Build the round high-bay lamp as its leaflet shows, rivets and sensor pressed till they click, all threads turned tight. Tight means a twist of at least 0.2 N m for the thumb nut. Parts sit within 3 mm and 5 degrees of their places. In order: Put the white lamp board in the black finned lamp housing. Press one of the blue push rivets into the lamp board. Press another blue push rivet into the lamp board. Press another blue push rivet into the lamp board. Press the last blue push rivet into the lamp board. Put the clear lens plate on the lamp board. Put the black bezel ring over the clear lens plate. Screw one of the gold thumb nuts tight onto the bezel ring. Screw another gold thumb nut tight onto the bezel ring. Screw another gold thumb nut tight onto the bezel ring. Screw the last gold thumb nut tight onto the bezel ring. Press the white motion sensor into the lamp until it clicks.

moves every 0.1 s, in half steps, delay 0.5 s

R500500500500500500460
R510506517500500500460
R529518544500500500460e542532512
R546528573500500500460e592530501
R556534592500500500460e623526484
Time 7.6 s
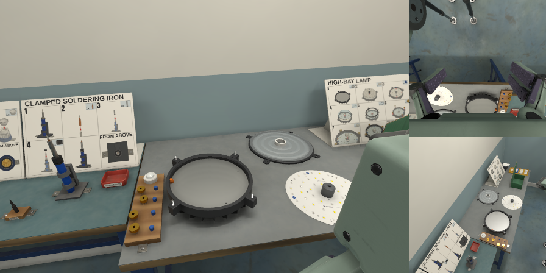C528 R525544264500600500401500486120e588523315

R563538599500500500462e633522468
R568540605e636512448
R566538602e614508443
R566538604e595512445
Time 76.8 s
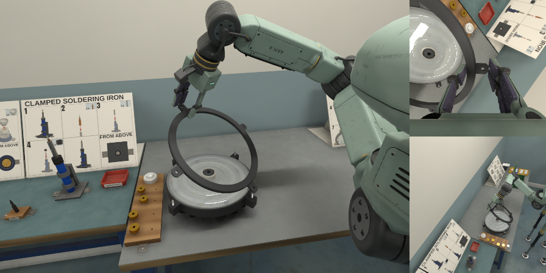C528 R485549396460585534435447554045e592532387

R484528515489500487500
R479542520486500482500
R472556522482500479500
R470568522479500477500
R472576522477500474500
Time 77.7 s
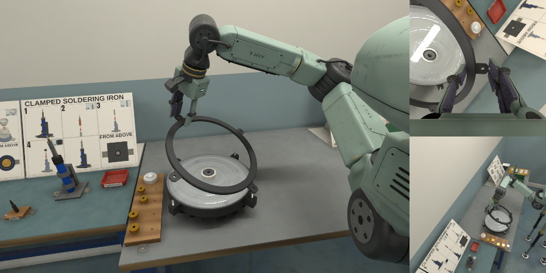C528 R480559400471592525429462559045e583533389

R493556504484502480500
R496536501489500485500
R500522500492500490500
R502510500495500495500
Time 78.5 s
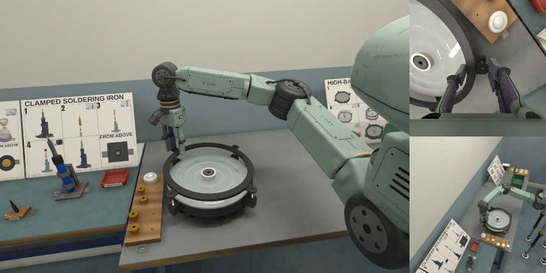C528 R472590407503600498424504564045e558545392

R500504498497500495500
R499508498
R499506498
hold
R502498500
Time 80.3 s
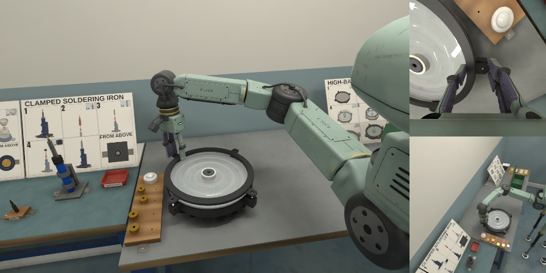C528 R472595407506600496424507564045e557548393

R502502500
hold
hold
R500498500
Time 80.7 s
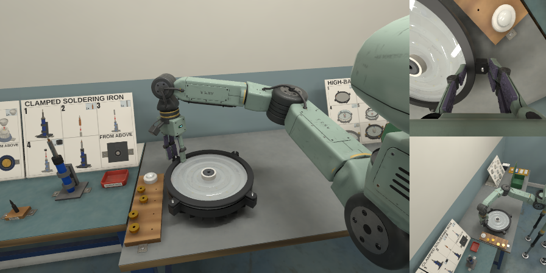C528 R472598407506600496424507564045e557549393

hold
hold
hold
R500500500500500500512
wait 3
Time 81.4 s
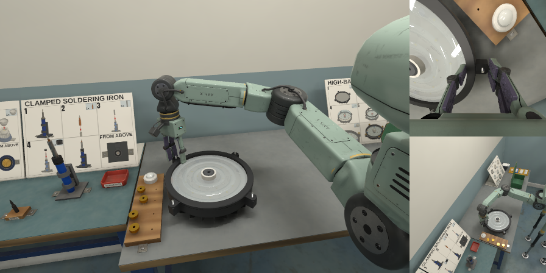C528 R472599407506600496424507564045e557550393

hold
hold
R500474498500496500500
R496450491501490502481
R479458466501470502500
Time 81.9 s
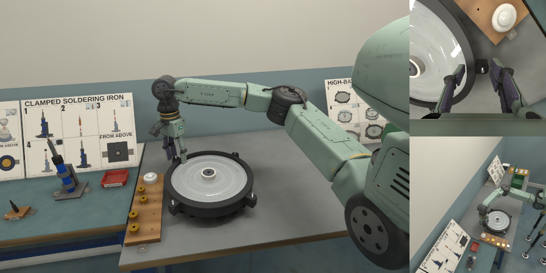C528 R472599407506600496424507564053e557550393

R459482439501448502500
R440496414501428502500
R432500396501412504500
R431502393499410506500
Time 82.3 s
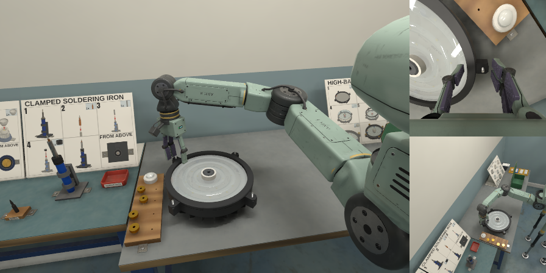C528 R472598407506600496423507564057e557549393

R434506398499414506500
R452530425499426504500
R471552456499442504500
R488556483497466503500
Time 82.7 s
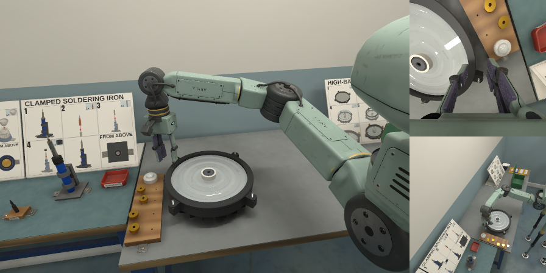C528 R464591394505600499405505531038e550546391

R497542495498488501500
R500524500
R500508500500500500500
hold
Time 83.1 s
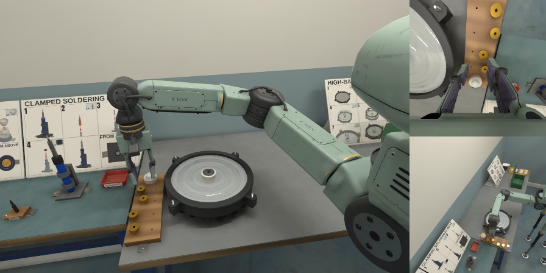C528 R451594373501600501405502469038e538549387

hold
hold
R500516500
R498532500
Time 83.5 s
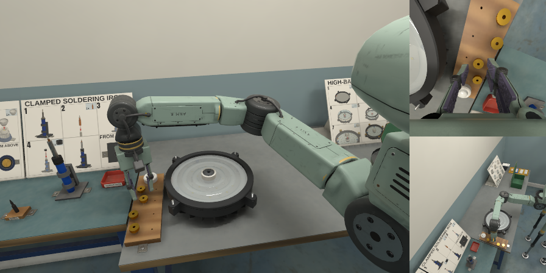C528 R449603371500600500411500454038e537554388

R498534500
R500526498
R500516498
hold
hold
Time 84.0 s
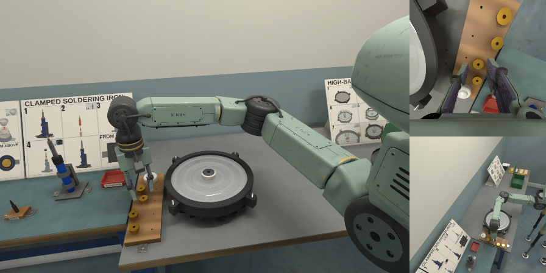C528 R449604371500600500411500454038e537555388

R500498500500500500476
hold
hold
hold
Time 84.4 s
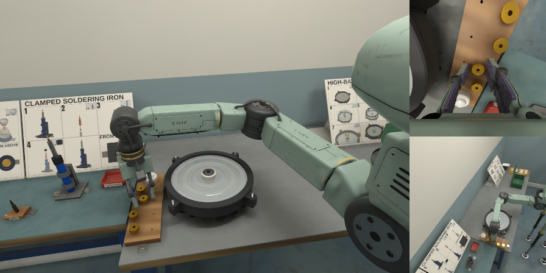C528 R449610371500600500411500454038e537558388

hold
hold
hold
hold
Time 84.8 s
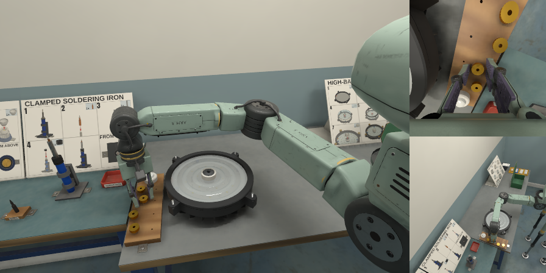C528 R449610371500600500411500454030e537557388

R500474500500498500500
R500446500500492500500
R500428500500472500500
R504424499500450500500
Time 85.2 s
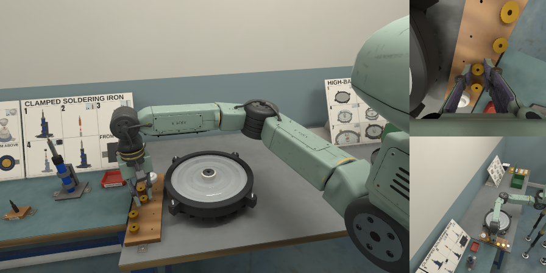C528 R449610371500600500411500454024e537557388

R522418487500428500500e514454495
R544420471500414500500e533446500
R570448455500412500500
R587480444500414498500
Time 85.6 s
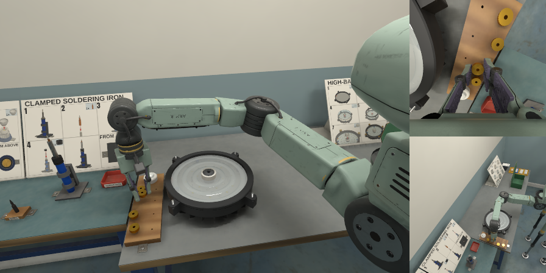C528 R449603371500600500414500450024e537555388

R579498451499428498500
R563500459499444498500
R549500468499468498500
R534500477499488498500
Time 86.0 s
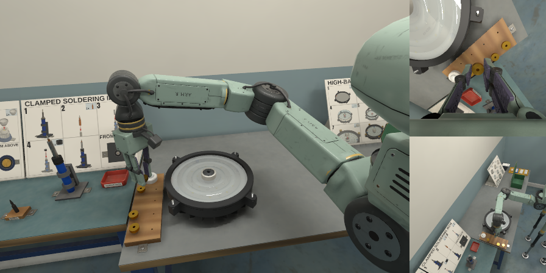C528 R454587368499600500446500416024e540545387

R517502488
hold
R500500500
hold
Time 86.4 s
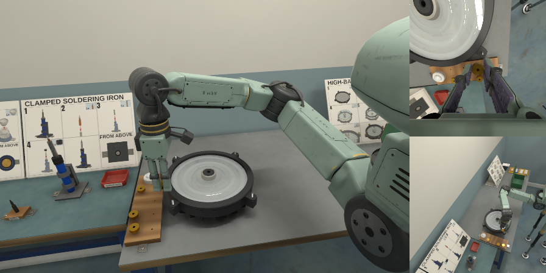C528 R472584356499600501501501400024e551546391

hold
R500500500
hold
hold
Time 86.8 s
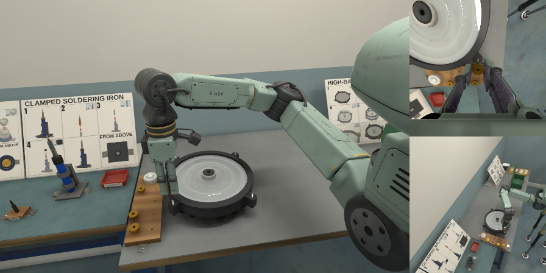C528 R475585354500600500504500400024e554546392

R502516500
R502532499
R502536499
R502526500
R502514500
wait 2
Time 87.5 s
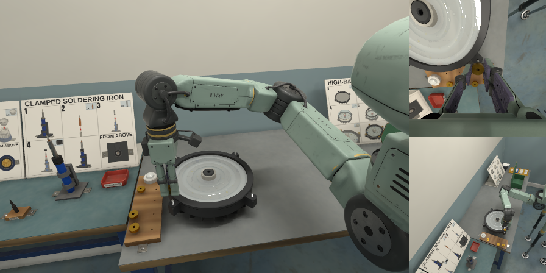C528 R475586354500600500504500400024e554547392

hold
hold
R500502500
R500506500
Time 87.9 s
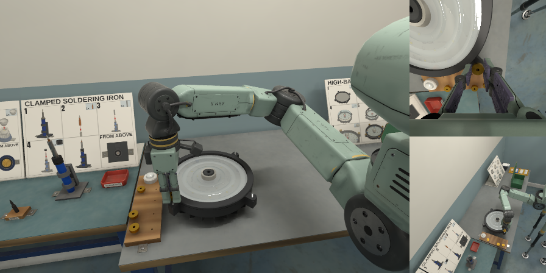C528 R476592354500600500504500400024e555550393

R500510500
R500510500
R500510500
R500512500
R500508500
hold
R500500500
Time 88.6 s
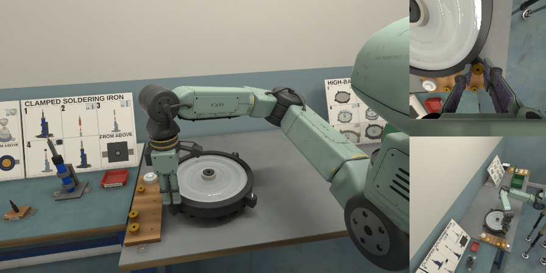C528 R476593354500600500504500400024e555551393

hold
hold
hold
hold
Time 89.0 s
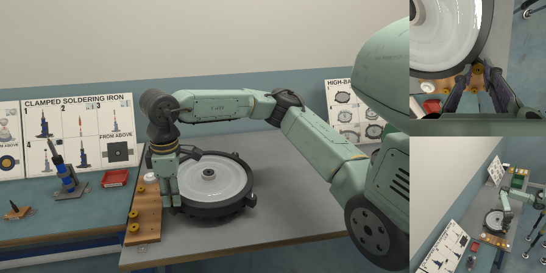C528 R475595354500600500504500400024e555552393

hold
R500500500500550500500
R500500500500598500500
R500500500500618500500
R500500500500618500500
R502500500500618500500
R501500502500620500500
R501500502500620500500
R501500502500618500500e506478493
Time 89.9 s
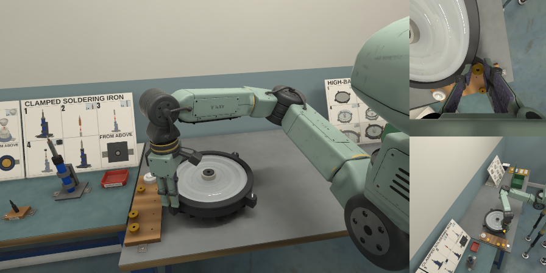C528 R475595354500600500469500405024e555549393

R501500502500616498500e501490496
R501498502500618498500e498500500
R503498503502616499500e500504502
R504498501500618498500e500494498
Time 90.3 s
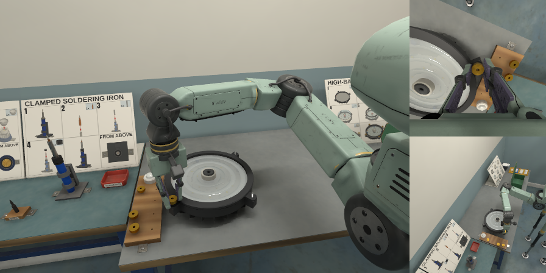C528 R475595354500600500406500465024e557541391

R504498501500618498500e500496498
R504498501500618498500e500498500
R504498501500620498500e500504502
R504498501500618498500
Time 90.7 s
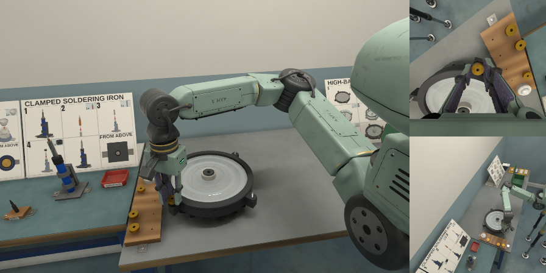C528 R475595354500600499413500550024e558538390

R504498501500616498500e500500500
R504498499500618498500e498500500
R504498499500618498500e499508504
R504498499500618498500e500500500
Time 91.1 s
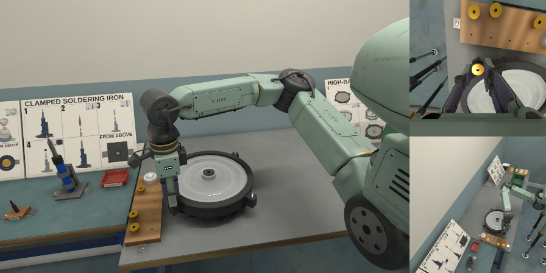C528 R475595354499600500485500599024e558538390

R504498499499616498500e500502500
R504498499498618500500e502496499
R502498499500616500500e500494498
R502498499500610498500e498500500
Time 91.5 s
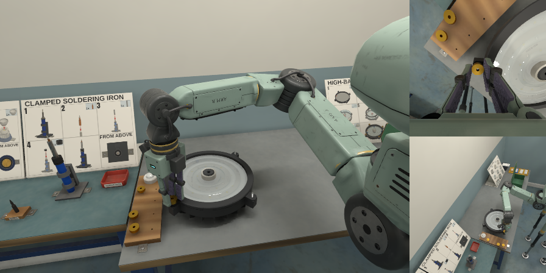C528 R475595354499600500567500574024e558538390

R502498499500570500500
R502498499498524500500
hold
hold
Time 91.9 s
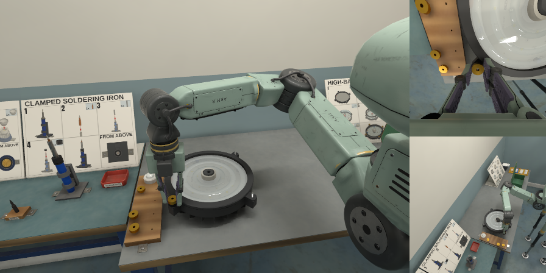C528 R475595354499600500600501495024e558538390

R502498499500500500510
R502498499500500500508
hold
hold
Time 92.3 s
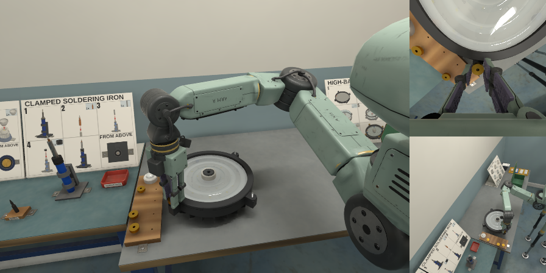C528 R475595354500600500583500445024e559537390

R498502500500490498500
R496502499500476498500
R496502501500450500500
R500502502500418500500e493534511
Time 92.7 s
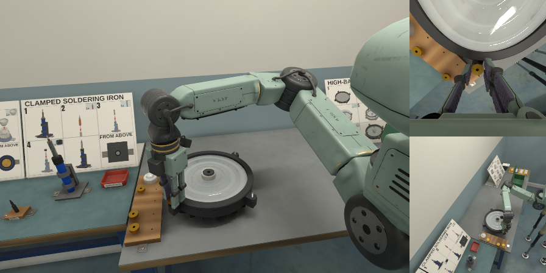C528 R476595354499600500583501444029e559537390

R500502500500396500500
R500500498500390500500
R500500500500388500500
R500500500500390500500
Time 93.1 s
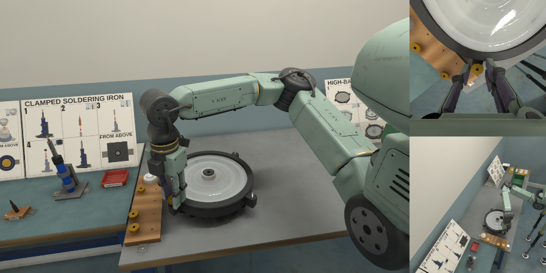C528 R475595354500600500588500452032e558538390

R500500500500392500500
R500500500500390500500e498502500
R500500500500390500500
R500500500500392500500e500492498
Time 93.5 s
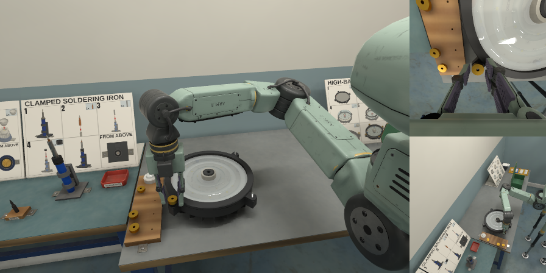C528 R475595354500600500598500520032e556545392

R500500500500392500500e500492498
R500500500500392500500
R500500500500388500500e500500500
R500500500500390500500e500492498
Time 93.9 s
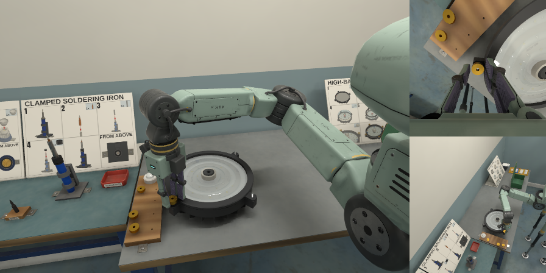C528 R475595354500600500559500581032e555549393

R500500500500390500500
R500500500500392500500e502498500
R500500500500390500500
R500500500500390500500e500508502
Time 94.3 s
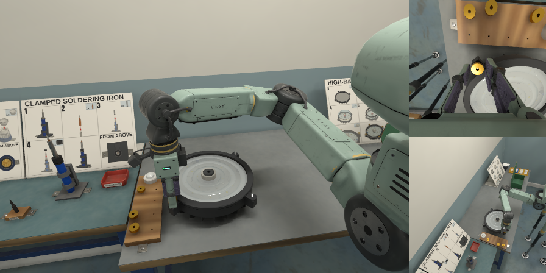C528 R475595354500600500471500596032e555550393

R500502500500390500500e500494498
R500500500500390500500
R500498500500390500500e496508501
R500500500500388500500e500492498
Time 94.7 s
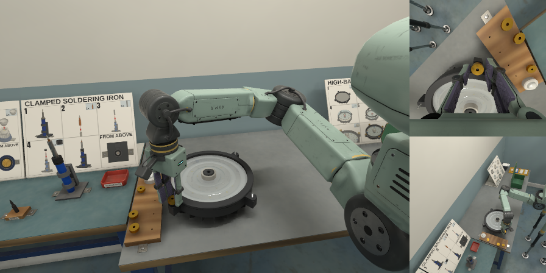C528 R475595354500600500415500553032e555549393

R500502500500390500500
R500500500500390500500e498510501
R500500500500414500487e500500500
R500500500500458500500
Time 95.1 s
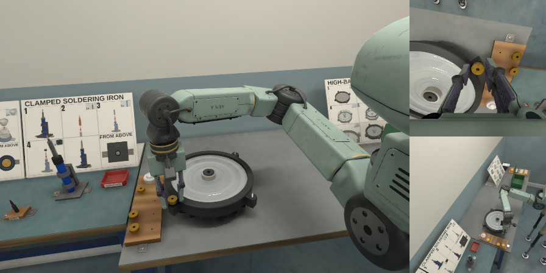C528 R475595354500600500407500464032e555549393

hold
R500500500500500500500
R500500500
hold
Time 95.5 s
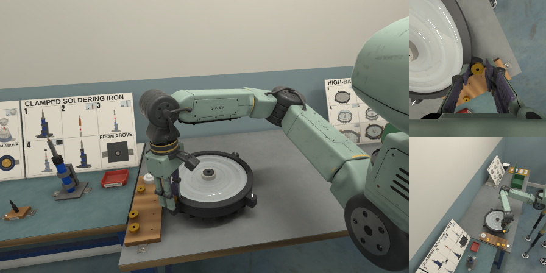C528 R475595354500600500454500411032e555550393

R500500500500526500493
R500500500500574500504
R500500500500608500500
R500500500500618500500
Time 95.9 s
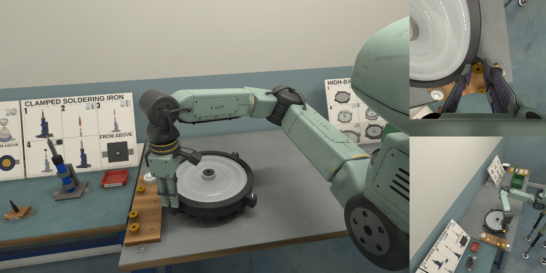C528 R475595354500600500482500402024e555550393

R500500500500616500500
R500500500500618500500
R500500500500618500500e504472491
R500500500500620498500e501488496
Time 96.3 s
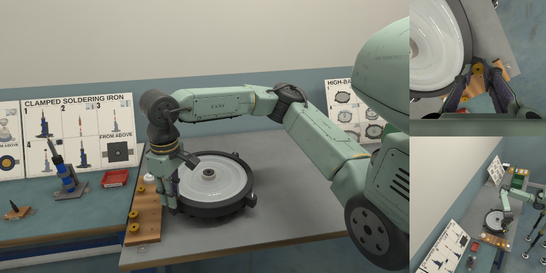C528 R475595354500600500448500415024e556548393

R500500500500618498500e499490496
R498500500500618500500e498500500
R498500500502616500500e500498500
R498500500500616500500e498506501
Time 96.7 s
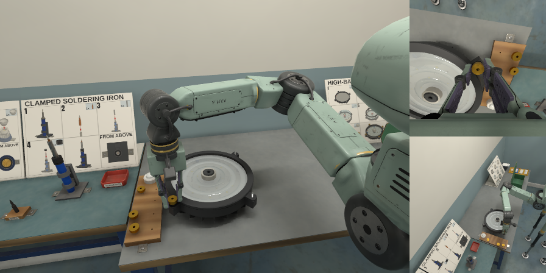C528 R475595354500600500401500486024e558540391

R500500500500618500500
R500500502500620500500e500500500
R500500502502618500500e500500500
R500498502502616500500e500504502
